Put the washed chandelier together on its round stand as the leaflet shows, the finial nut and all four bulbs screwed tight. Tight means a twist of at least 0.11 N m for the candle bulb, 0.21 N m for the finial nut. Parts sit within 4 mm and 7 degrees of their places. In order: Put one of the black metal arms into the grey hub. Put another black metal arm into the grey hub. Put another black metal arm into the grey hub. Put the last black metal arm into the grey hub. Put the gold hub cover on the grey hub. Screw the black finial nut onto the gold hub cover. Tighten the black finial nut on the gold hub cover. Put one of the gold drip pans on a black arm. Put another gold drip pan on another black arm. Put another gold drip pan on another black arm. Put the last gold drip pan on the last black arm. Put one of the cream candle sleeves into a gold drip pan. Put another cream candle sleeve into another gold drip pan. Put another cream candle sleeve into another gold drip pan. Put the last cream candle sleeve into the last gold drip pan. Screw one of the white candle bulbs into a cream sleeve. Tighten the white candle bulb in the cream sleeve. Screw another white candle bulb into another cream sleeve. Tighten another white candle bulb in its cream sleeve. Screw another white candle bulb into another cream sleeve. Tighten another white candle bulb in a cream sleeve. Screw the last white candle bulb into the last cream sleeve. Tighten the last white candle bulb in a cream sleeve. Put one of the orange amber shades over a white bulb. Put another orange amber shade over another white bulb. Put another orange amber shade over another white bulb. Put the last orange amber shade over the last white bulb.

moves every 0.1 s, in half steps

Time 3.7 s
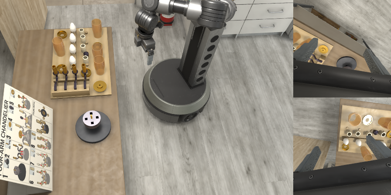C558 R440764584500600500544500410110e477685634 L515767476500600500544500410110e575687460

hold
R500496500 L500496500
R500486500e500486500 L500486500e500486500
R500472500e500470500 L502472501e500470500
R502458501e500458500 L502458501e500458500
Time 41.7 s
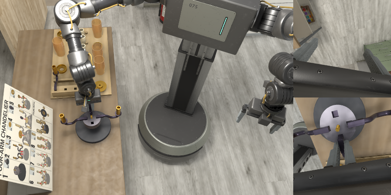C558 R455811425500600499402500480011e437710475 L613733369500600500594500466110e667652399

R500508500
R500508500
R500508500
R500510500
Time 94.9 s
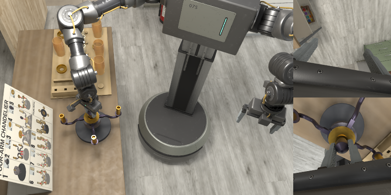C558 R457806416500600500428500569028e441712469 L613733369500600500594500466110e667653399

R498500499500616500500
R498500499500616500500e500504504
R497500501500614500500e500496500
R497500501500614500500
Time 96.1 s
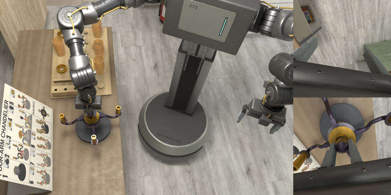C558 R457806415500600499599500490028e440714470 L614733368500600500594500466110e667653399

R498502504500616500500
R498502504500616500500
R501502503500610500500
R501502503500570500500
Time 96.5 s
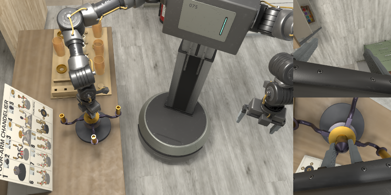C558 R457806416500600499564500423028e440717470 L613733368500600500594500466110e667653399

hold
hold
hold
R501500503501496498510
R501500503501486498509
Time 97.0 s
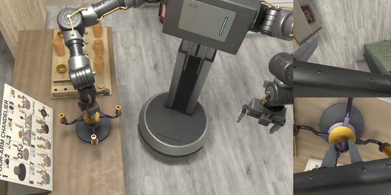C558 R457806416500600500560500420030e440718470 L613733368500600500594500466110e667653399

R501500503500452500500e500486496
R500500500500416500500
R500500500500396500500
R500500500500392500500
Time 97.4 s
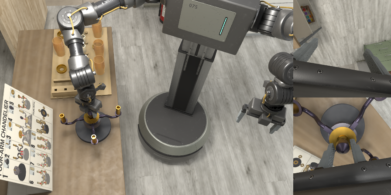C558 R457806416500600500591500459037e440715470 L613733369500600500594500466110e667653399

R500500500500392500500
R500500500500392500500e502478495
R502500501500394500500
R501498498500394500500
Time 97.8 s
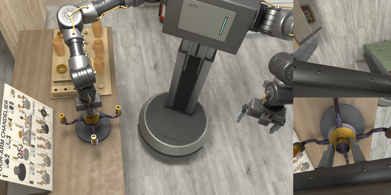C558 R457806416500600500594500534037e441712469 L613732369500600500594500466110e667652399

R502500501500392500500
R500498500500392500500
R499500502500392500500e502482495
R500498500500394500500
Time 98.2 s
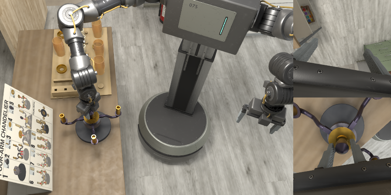C558 R457806416500600500544500590037e441709468 L613733368500600500594500466110e667653399

R500498500500394500500
R500498500500392500500e506478492
R500500500498392499500
R500500500498392499500
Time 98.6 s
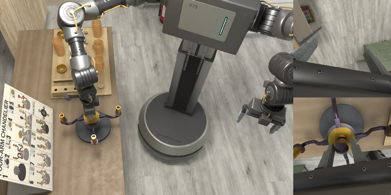C558 R457806416500600500469500595037e442705466 L613733368500600500594500466110e667653399

R500500500500394500500
R500500500499394502500
R500500500500392500500e502490496
R502500501500394500500
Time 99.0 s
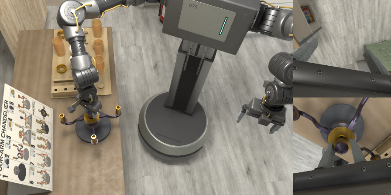C558 R457806416500600500412500548037e443702465 L613733369500600500594500466110e667653399

R500498500500394500500e500500500
R500500500500400500480
R499500502500438500500
R500500500500488500500
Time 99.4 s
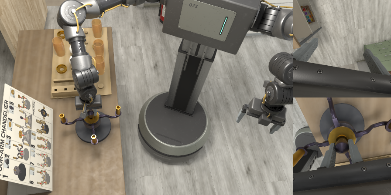C558 R457806416500600500401500486029e443702465 L613733369500600500594500466110e667652399

R500500500500546500500
R500500500500588500500
R500500500500608500500
R499500502500612500500
